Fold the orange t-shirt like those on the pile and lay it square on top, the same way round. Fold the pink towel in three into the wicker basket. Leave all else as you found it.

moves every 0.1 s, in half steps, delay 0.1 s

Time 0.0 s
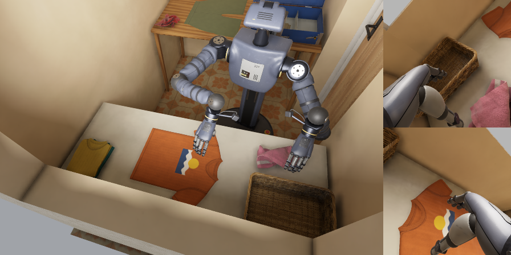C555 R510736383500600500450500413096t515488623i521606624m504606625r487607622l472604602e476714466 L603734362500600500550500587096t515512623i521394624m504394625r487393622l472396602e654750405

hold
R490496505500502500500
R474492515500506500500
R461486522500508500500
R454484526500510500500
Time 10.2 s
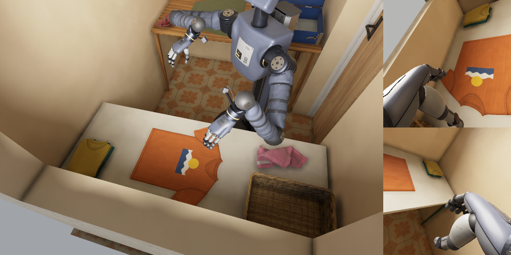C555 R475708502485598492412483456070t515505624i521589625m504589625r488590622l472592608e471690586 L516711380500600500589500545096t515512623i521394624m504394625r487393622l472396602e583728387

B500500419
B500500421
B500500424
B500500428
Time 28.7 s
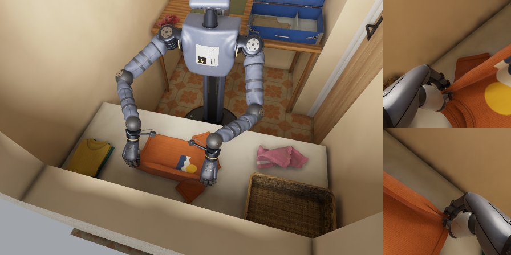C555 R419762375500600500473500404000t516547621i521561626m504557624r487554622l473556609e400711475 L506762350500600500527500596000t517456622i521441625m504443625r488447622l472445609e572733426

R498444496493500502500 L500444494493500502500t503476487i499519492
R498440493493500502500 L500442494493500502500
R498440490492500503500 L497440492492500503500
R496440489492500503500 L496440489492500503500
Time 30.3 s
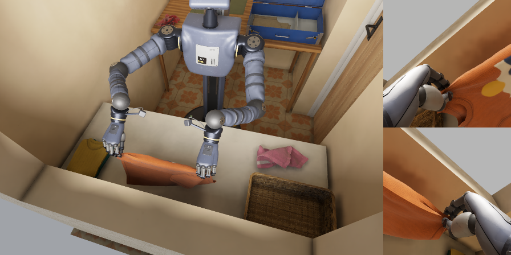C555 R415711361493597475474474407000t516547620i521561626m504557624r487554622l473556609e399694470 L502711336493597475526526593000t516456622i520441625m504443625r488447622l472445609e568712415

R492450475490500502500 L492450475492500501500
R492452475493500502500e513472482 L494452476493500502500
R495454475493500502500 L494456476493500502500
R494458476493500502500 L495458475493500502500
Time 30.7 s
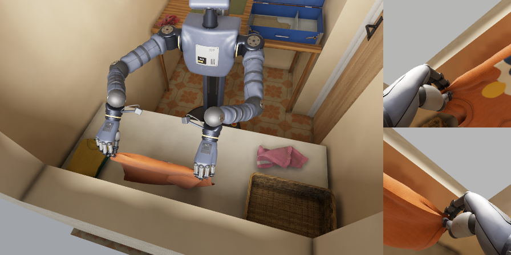C555 R414700355492595470474468409000t517547620i521561626m504557624r487554622l473556609e402689466 L501700331491595470526531591000t516456622i520440625m504443625r488447622l472445609e564705413

R494464479493500502500 L495462478493500502500
R494464479493500502500 L494464479493500502500
R494470482 L494470482493500502500
R496474483496500502500 L496474483
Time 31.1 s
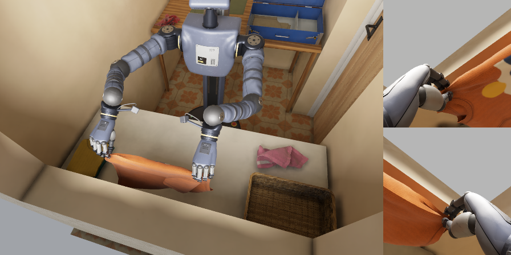C555 R412692350490593465475464410000t517547620i521561626m504557624r487554622l473556609e405685463 L499692325490593465526536590000t516455622i520440625m504443625r488447622l472445609e561698412

R498484490 L499484492
hold
hold
hold
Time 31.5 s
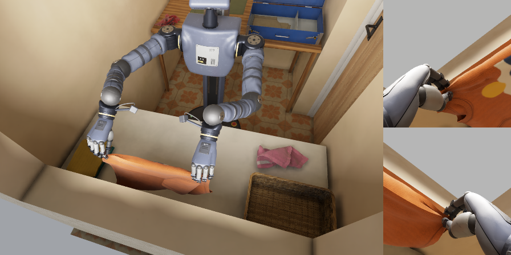C555 R412689348490593464475463411000t517547620i521561626m504557624r487554622l473556609e407683461 L499689324490593464526537589000t516455622i520440625m504443625r488447622l472445609e559695411

L500500500
hold
L500500500
hold
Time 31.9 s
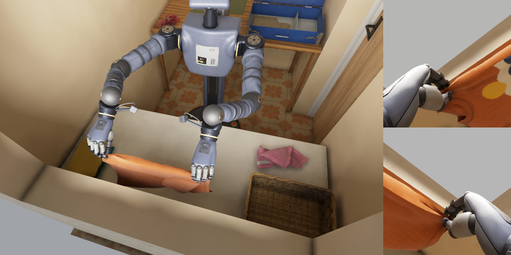C555 R412689348490593464475463411000t517547620i521561626m504557624r487554622l473556609e407683461 L499689324490593464526537589000t516455622i520440625m504443625r488447622l472445609e559695411

hold
hold
hold
hold
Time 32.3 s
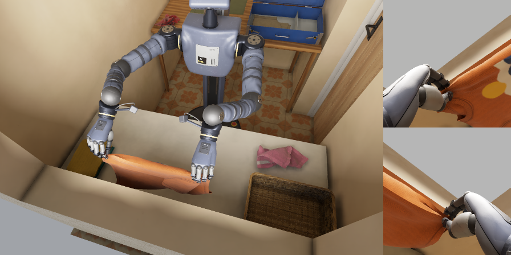C555 R412689348490593464475463411000t517547620i521561626m504557624r487554622l473556609e407683461 L499689324490593464526537589000t516455622i520440625m504443625r488447622l472445609e559695411

hold
hold
hold
hold
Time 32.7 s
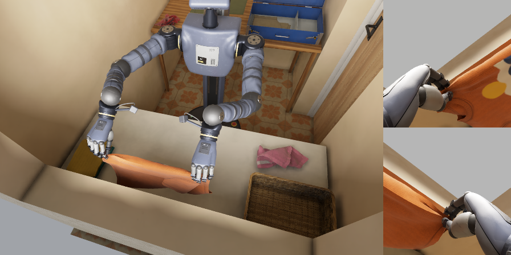C555 R412689348490593464475463411000t517547620i521561626m504557624r487554622l473556609e407683461 L499689324490593464526537589000t516455622i520440625m504443625r488447622l472445609e559695411

hold
hold
R506506526 L508506528
R516514553 L516514553e540540502
R516518564 L518520562e546544505
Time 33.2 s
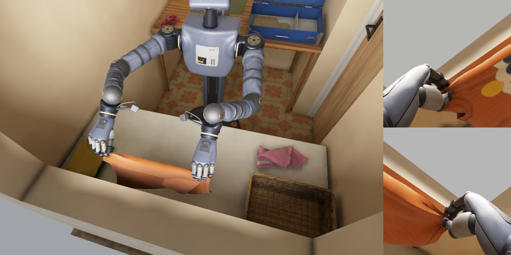C555 R413691352490593464475463411000t517547620i521561626m504557624r487554622l473556609e405684462 L500691327490593464526537589000t516455622i520440625m504443625r488447622l472445609e560697411

R518518562 L518520562
R516524558 L518524560
R514528557e468516544 L516526555
R514528554e472510539 L516530555
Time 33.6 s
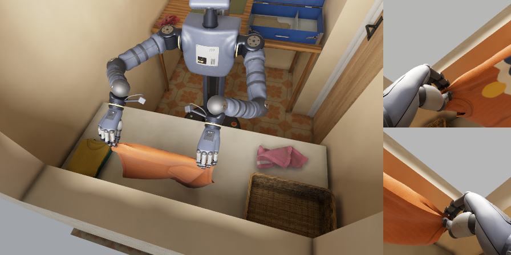C555 R417695365490592463475462411000t517547620i521561626m504557624r487554622l473556609e397689472 L504695340490593464525538589000t516455622i520440625m504443625r488447622l472445609e569707413

R516530555 L514530557
R514534554 L516534555
R514536551 L516536553
R514540551 L515540550
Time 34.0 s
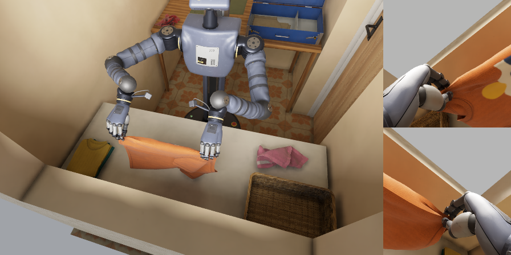C555 R420702377490593463475462411000t517547620i521561626m504557624r487554622l473556609e391692481 L507702352490593464525538589000t516455622i520440625m504443625r488447622l472445609e576716416

R515540550 L514540549
R514540549 L514540549
R512542547 L512540547500500500500
R511544546 L514544546e530528526
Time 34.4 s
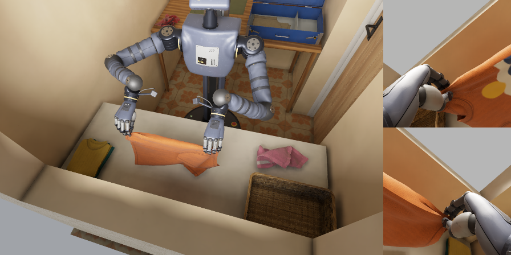C555 R423711387490593464475462411000t517547620i521561626m504557624r487554622l473556609e388696489 L510711363490593464525538589000t516455622i520440625m504443625r488447622l472445609e582724420

R512546544500500500500 L512546544500500500500
R514546546 L512546544
R512544542 L512544542500500500500
R508526525 L508526525
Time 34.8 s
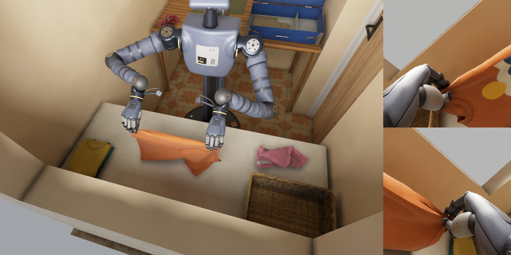C555 R426721397490592463475462411000t517547620i521561626m504557624r487554622l473556609e385699497 L513721373489592463525538589000t516455622i520440625m504443625r488447622l472445609e588731427

hold
L500502500
hold
hold
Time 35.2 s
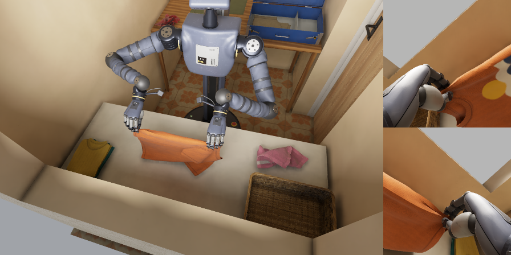C555 R426723399490593464475462411000t517547620i521561626m504557624r487554622l473556609e385701500 L513723375490592463525538589000t516455622i520440625m504443625r488447622l472445609e590733429

hold
L500498500
R500500500
hold
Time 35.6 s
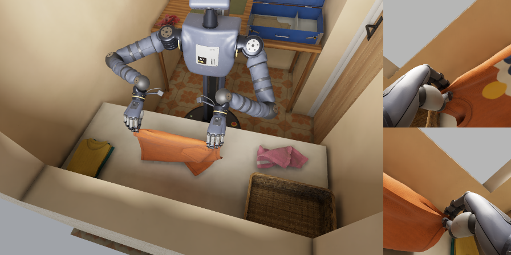C555 R426723399490593464475462411000t517547620i521561626m504557624r487554622l473556609e385700500 L513723375490592463525538589000t516455621i520440625m504443625r488447622l472445609e590733429

hold
hold
hold
hold
hold
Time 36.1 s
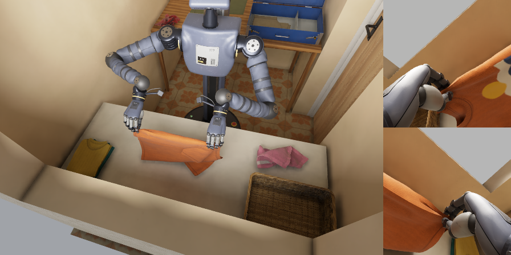C555 R426723399490593464475462411000t517547620i521561626m504557624r487554622l473556609e385701500 L513723375490592463525538589000t516455621i520440625m504443625r488447622l472445609e590733429

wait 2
R500500497 L500500497 B499500500
R497500492 L499500492 B496500500
R498498487 L498500487 B493500500
R496498486 L496498486 B491500500
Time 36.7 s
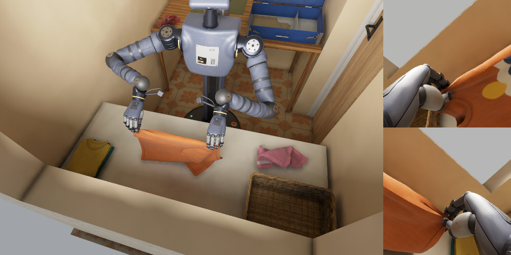C555 R426724399490593464475462411000t517547620i521561626m504557624r487554622l473556609e385701500 L513723374490593464525538589000t516455621i520440625m504443625r488447622l472445609e590733429

R494498482 L494496482 B490500500
R494500476 L494498476 B488500500
R492500472 L492500472 B486500500
R492498472e505498485 L492500472 B485500500
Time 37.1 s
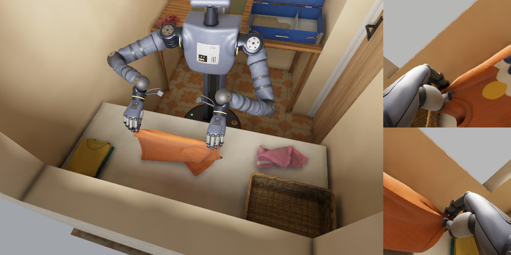C555 R426723399490593464475462411000t517547620i521561626m504557624r487554622l473556609e387701501 L513723374490593464525538589000t516455621i520440625m504443625r488447622l472445609e590732432

R494498474e504492483 L494498474 B485500500
R492500472e506500484 L493498471 B485500500
R493500471e507502482 L492500469 B485500500
R492500472 L492500472 B486500500
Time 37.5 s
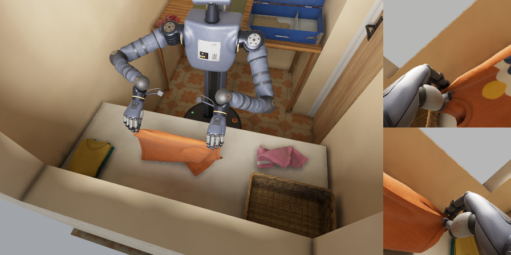C555 R426723399490593464475462411000t517547620i521561626m504557624r487554622l473556609e390701504 L513723374490593464525538589000t516455622i520440625m504443625r488447622l472445609e589731437

R492498475 L494500476 B487500500
R495498478 L495498478 B488500500
R496500480 L496500480 B490500500
R496500486 L496500486 B492500500
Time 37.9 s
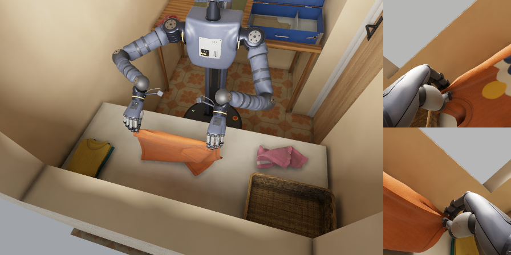C555 R426723399490593464475462411000t517547620i521561626m504557624r487554622l473556609e393701506 L513723374490593464525538589000t516455622i520440625m504443625r488447622l472445609e588729441

R498500490 L498500490 B495500500
L498500496 B497500500
R498500499
hold
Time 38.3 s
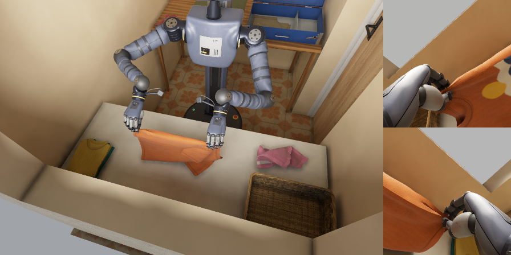C555 R426723399490593464475462411000t517547620i521561626m504557624r487554622l473556609e395701507 L513723375490592463525538589000t516455622i520440625m504443625r488447622l472445609e588729443

hold
R500500500
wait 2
R504508514 L504508514
R508516525 L508516525
